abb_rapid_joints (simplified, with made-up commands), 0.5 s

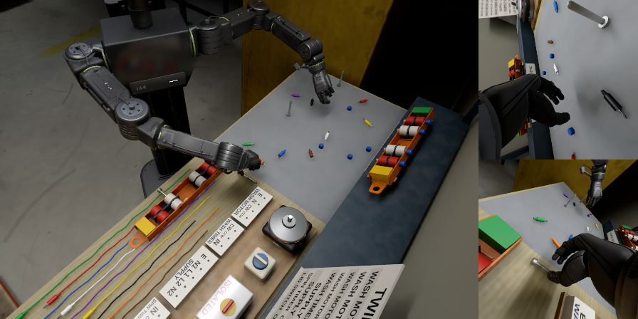R joints 85 -15 -96 39 126 -70 -75, 494 196 912, 0 0 -100, -50 87 0, 21, tips 13 23 104, 20 56 105, 5 56 105, -8 34 56, -18 33 50. L joints 101 130 -104 113 81 -44 -55, 283 623 929, 15 55 -82, -90 43 12, 24, tips 13 -21 105, 20 -57 105, 5 -58 105, -8 -34 55, -18 -33 50. Torso joints 693. Base. Camera 1046 -38 1748, -57 22 -79, 35 94 1
T_ROB_R: MoveAbsJ [84.9,-15.2,-95.9,38.6,126.1,-70.2,-74.5], v10, fine, tool0;
T_ROB_R: g_MoveTo 20.9;
T_ROB_R: Set_thumb [12.7,22.6,104.2];
T_ROB_R: Set_index [19.7,56.1,105.2];
T_ROB_R: Set_middle [5.3,56.1,105.0];
T_ROB_R: Set_ring [-8.1,34.2,55.6];
T_ROB_R: Set_little [-18.1,32.9,50.2];
T_ROB_L: MoveAbsJ [101.4,129.6,-104.5,112.6,81.1,-44.0,-55.0], v10, fine, tool0;
T_ROB_L: g_MoveTo 24.3;
T_ROB_L: Set_thumb [12.6,-20.6,104.8];
T_ROB_L: Set_index [20.2,-57.3,105.1];
T_ROB_L: Set_middle [5.2,-57.6,105.5];
T_ROB_L: Set_ring [-7.9,-33.5,55.4];
T_ROB_L: Set_little [-18.2,-33.1,49.8];
Set_torso [692.6];
Set_base [0.0,0.0,0.0];

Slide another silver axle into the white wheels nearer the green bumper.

T_ROB_R: MoveAbsJ [83.9,-16.4,-96.1,37.0,125.8,-70.1,-75.5], v20, fine, tool0;
T_ROB_R: g_MoveTo 20.7;
T_ROB_R: Set_thumb [12.8,22.5,104.2];
T_ROB_R: Set_index [19.7,55.4,105.1];
T_ROB_R: Set_middle [5.3,55.9,104.9];
T_ROB_R: Set_ring [-8.6,33.9,55.6];
T_ROB_R: Set_little [-17.9,32.2,49.8];
T_ROB_L: MoveAbsJ [108.3,144.9,-109.4,101.5,92.2,-25.4,-88.8], v300, fine, tool0;
T_ROB_L: g_MoveTo 24.2;
T_ROB_L: Set_thumb [12.7,-20.6,104.8];
T_ROB_L: Set_middle [5.2,-57.4,105.4];
T_ROB_L: Set_ring [-7.9,-33.5,55.0];
T_ROB_L: Set_little [-18.1,-33.1,49.8];
